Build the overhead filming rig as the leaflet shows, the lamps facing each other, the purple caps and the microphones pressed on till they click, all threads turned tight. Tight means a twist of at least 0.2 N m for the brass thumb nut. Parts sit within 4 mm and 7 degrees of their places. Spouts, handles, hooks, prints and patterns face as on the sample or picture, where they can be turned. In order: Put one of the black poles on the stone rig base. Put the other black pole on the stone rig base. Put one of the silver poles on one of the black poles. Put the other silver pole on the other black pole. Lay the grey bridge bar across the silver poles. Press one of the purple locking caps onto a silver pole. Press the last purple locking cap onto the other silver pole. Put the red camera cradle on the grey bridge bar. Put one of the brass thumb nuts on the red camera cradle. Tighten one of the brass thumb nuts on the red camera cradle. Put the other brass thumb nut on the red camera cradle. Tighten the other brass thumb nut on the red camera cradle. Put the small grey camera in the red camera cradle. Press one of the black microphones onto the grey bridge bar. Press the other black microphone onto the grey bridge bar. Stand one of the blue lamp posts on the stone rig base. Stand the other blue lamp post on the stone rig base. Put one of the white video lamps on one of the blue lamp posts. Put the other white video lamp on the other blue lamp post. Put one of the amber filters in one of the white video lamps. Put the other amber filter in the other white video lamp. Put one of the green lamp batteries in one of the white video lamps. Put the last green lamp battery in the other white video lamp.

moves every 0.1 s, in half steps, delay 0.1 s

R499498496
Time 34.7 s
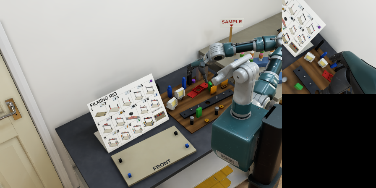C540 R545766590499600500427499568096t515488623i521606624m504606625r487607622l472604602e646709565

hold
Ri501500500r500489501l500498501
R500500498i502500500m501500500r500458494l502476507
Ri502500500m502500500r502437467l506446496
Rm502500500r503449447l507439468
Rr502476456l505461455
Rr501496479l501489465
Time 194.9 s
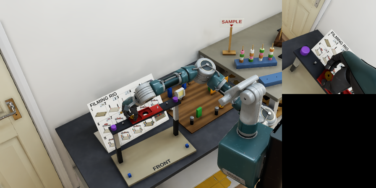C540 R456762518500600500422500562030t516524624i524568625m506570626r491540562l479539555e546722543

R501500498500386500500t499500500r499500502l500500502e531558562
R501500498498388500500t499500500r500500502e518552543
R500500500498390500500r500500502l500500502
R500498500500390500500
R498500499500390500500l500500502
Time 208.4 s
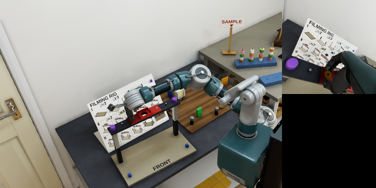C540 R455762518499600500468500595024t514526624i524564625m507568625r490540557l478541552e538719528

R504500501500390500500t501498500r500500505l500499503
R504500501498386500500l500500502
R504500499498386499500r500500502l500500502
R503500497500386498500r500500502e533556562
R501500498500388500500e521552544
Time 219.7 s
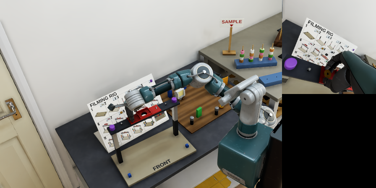C540 R455763518498600500482500598018t514530624i524564625m506564624r490542556l478542551e538717525

R503498497500508500500t504513496i499492497m500493497
Rt505514496
hold
R502498500
hold
hold
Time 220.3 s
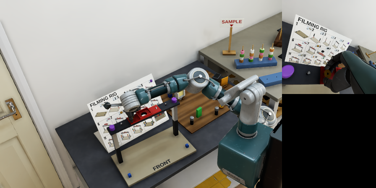C540 R455763518499600500495500600018t514531624i524563625m507564624r490543556l478542551e535720523

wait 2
Rm499494498
Rt502507498i499496499m500497499
R501496498t500499500i500501500m501500500
R501496498500492500500m500501500e498508509
R501496496501480498500t500498500i500502500m500502500e503512522
R504498499501458498500t500498500i500502500m500502500
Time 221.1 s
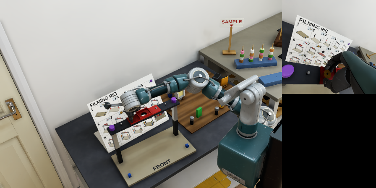C540 R455762518499600500491500600021t513529624i524565625m507565625r490543556l478542551e535720523

R504498499500438500500t500497500i500503500m500503500
R504500499498416500500t500497500i500503500m500503500
R504500499500402500500i500501500
R502500500500394500500t501498500i500501500r500499502l500499501e556520587
R502500500500394500500i500501500m500501500r500499504l500499503
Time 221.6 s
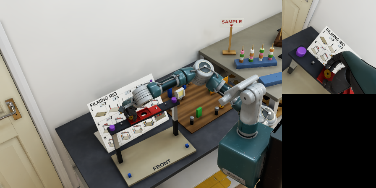C540 R455762518500600501432499574028t513526624i524568625m507569625r490543556l478542551e543721539

R502500500498408500500t501498500l500498506
R502500500498428500500i500501500r500499506
R501500498500460500500
R501500496500484500500m499501500r500500503l501500502
Rr500500502l501500502
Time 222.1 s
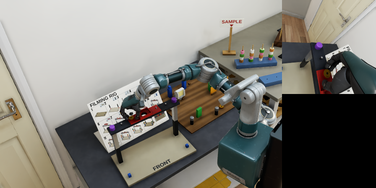C540 R456762518499600500402499522031t514524624i524570625m507570625r490541563l478539557e551729553

Rr500500502
Rl500500502
Rr500499501
Rr500499501
R497500497
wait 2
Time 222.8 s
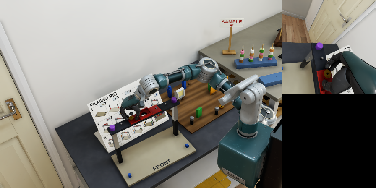C540 R455762518499600500402499521031t514524624i524570625m506571625r490540566l478539559e551729554

hold
R501498498501500506500t501501500i500498500m500498500
R503500497502500510500t501503500i500496500m500496500
hold
R501500498t500503500i500496500m500496500
Rt500502500i500496500m500496500
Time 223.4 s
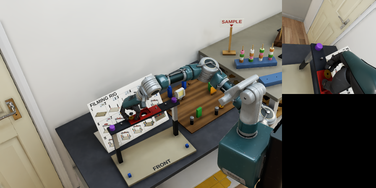C540 R456762518495600501402495521026t515526624i524566625m506567625r490540566l479539559e552730555

Rt500502500
Rt500502500
Rt500503500
Rt500501500i499499500
Rt501507499i499496499m500496499r500501498l500500499
Rt501513497i499493498m500493498r500500497l501500497
R501500498t502523492i498488496m500489495
R503502497t504532486i497483494m499484492r500500497e504494499
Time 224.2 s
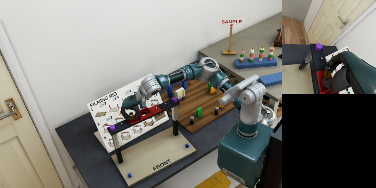C540 R455762518495600501402495521018t515530624i524562625m506563625r490540564l479539558e552730555

R503504497500506502500t503532485i497483493m499484492r500500497l500500498e503490497
R503502497502518501500t503533485i497481493m499482492l500500498e498490492
R501502498502530500500r500500497l500501498
R501502496500542498500l501501498
R501502496500548500500r500501497l500501498
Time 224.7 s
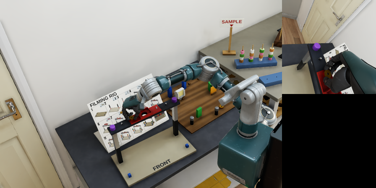C540 R456762518495600502406494535014t513532623i524561625m503561624r491540560l479540554e552727553

R501502496500550500500
R500502498500550500500t508532486m502483492l500501498e474478459
R500502498500550500500t510532486r499501499
R501502496502550500500
R501502496501552498500t511530487i496484494r499501499l500501499
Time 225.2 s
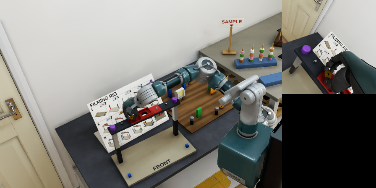C540 R456762518495600503430494571014t510532623i525560625m505562625r490541557l479541552e547722544

R499502496500552498500
R500502498500550500500t511528488i496485494m500484492r500501499
R501502498500544500500r500501499
R501502498500532500500t512527489i496486494m500484493
R501502498500522500500t513527489e486498475
